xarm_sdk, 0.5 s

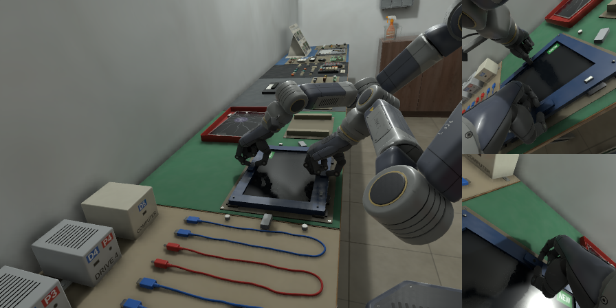R 607 -15 14, 0 0 -100, 100 0 0, 4, tips 18 33 106, 19 60 108, 6 45 63, -10 42 56, -22 42 51. L 404 16 15, 0 0 -100, -100 0 0, 5, tips 18 -33 107, 19 -59 108, 6 -45 63, -10 -43 56, -22 -41 51. Base. Camera 357 760 444, 34 -84 -42, -94 -33 -10
right.set_servo_cartesian([606.9, -15.4, 14.1, 179.8, -0.1, 89.9])
right.set_gripper_position(39)
right.move_thumb(17.7, 32.9, 106.3)
right.move_index(18.9, 59.7, 108.4)
right.move_middle(6.3, 44.9, 62.6)
right.move_ring(-10.0, 42.5, 55.9)
right.move_little(-22.0, 42.2, 50.7)
left.set_servo_cartesian([404.3, 16.3, 14.8, 179.9, -0.1, -90.3])
left.set_gripper_position(41)
left.move_thumb(17.9, -32.5, 106.6)
left.move_index(18.6, -59.4, 108.3)
left.move_middle(6.4, -45.1, 62.8)
left.move_ring(-9.8, -42.6, 56.2)
left.move_little(-21.6, -41.3, 51.0)
base.move(0.0, 0.0, 0.0)

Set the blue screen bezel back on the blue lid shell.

right.set_servo_cartesian([607.1, -15.7, 13.3, 180.0, -0.1, 89.9])
right.set_gripper_position(89)
right.move_thumb(17.5, 29.4, 106.3)
right.move_index(17.2, 64.7, 108.4)
right.move_middle(6.3, 43.9, 65.6)
right.move_ring(-10.0, 41.5, 57.9)
right.move_little(-22.0, 41.2, 51.7)
left.set_servo_cartesian([404.8, 16.0, 13.8, 179.8, -0.1, -90.2])
left.set_gripper_position(156)
left.move_thumb(16.9, -24.8, 106.6)
left.move_index(17.3, -69.3, 107.3)
left.move_middle(6.4, -44.1, 68.8)
left.move_ring(-9.7, -40.8, 60.3)
left.move_little(-21.6, -40.3, 54.0)
base.move(0.1, 0.0, 0.0)
